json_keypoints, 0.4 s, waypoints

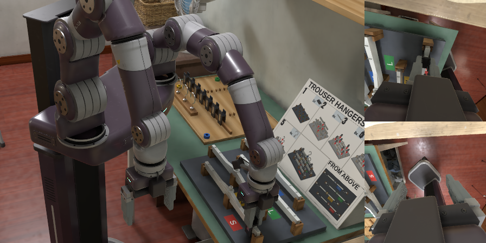R 311 -279 211, 0 0 -100, -52 -85 0, 94. L 501 -52 82, 0 1 -100, -63 -77 -1, 18. Base. Camera 693 -936 931, -36 76 -53, 89 46 6
{"right": {"points": [311.8, -279.7, 330.7, 341.0, -230.6, 210.7, 281.5, -327.8, 210.7]}, "left": {"points": [501.0, -52.8, 202.1, 488.9, -66.5, 82.0, 513.0, -37.1, 82.2]}, "base": [0.0, 0.0, 0.000]}

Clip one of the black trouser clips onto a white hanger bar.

{"right": {"points": [311.0, -279.5, 330.9, 340.3, -230.6, 210.9, 280.7, -327.8, 210.9]}, "left": {"points": [500.6, -53.2, 205.3, 494.6, -60.0, 85.2, 507.6, -44.2, 85.4]}, "base": [-0.5, 0.1, 0.000]}
